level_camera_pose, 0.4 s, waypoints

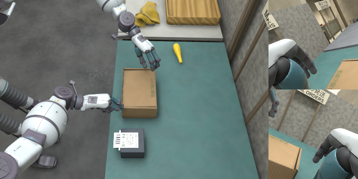R -89 1029 627, 53 85 8, 85 -52 -11, 35, tips 21 19 153, 22 94 155, 8 54 93. L 79 984 857, 27 88 -40, -62 47 62, 41, tips 22 -25 153, 29 -87 155, 6 -87 154. Base. Camera 1168, 0 81 58, 100 0 0
R478757407553585508585448489035t500500500i500500500m500500500 L520746464527588460438547562041t500500500i500500500m500500500 B500500500

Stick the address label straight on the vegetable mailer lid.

R473760389566575504575436483031t500504500i500498500m500500499 L520746464527588460438547562028t500494500i500510500m500508500
